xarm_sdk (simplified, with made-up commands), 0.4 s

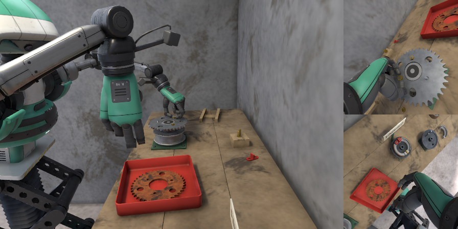R 449 -311 1059, 0 65 -76, -1 -76 -65, 39, tips 16 19 124, 24 74 125, 6 73 125, -10 40 66, -22 39 60. L 569 143 909, -1 0 -100, -74 67 1, 9, tips 18 -30 106, 18 -65 108, 7 -43 72, -10 -41 62, -22 -40 56. Base. Camera 496 -802 1249, 6 95 -32, 99 -9 -7
right.set_servo_cartesian([449.2, -310.7, 1059.0, -139.7, 0.4, -0.5])
right.set_gripper_position(346)
right.move_thumb(15.6, 19.5, 124.0)
right.move_index(24.0, 73.6, 125.2)
right.move_middle(6.2, 73.5, 125.1)
right.move_ring(-10.1, 40.4, 65.8)
right.move_little(-21.5, 39.0, 59.6)
left.set_servo_cartesian([568.8, 143.2, 908.8, 179.6, 0.0, -131.9])
left.set_gripper_position(82)
left.move_thumb(17.6, -29.8, 105.8)
left.move_index(17.8, -64.7, 108.1)
left.move_middle(6.5, -43.2, 72.3)
left.move_ring(-10.2, -41.0, 62.2)
left.move_little(-21.8, -39.6, 55.7)
base.move(0.0, 0.0, 0.0)

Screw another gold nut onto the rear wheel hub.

right.set_servo_cartesian([449.2, -310.6, 1058.9, -139.8, 0.3, -0.5])
right.set_gripper_position(345)
right.move_thumb(15.5, 19.2, 124.1)
right.move_index(24.0, 73.5, 125.2)
right.move_middle(6.3, 73.4, 125.1)
right.move_ring(-10.1, 40.2, 65.2)
right.move_little(-20.6, 39.2, 59.4)
left.set_servo_cartesian([567.7, 144.0, 909.1, 179.5, 0.2, -88.8])
left.set_gripper_position(80)
left.move_thumb(17.6, -29.8, 106.8)
left.move_index(17.8, -64.8, 108.0)
left.move_middle(6.5, -44.0, 73.7)
left.move_ring(-10.2, -40.8, 64.9)
left.move_little(-21.2, -39.4, 58.0)
base.move(0.0, 0.1, 0.0)
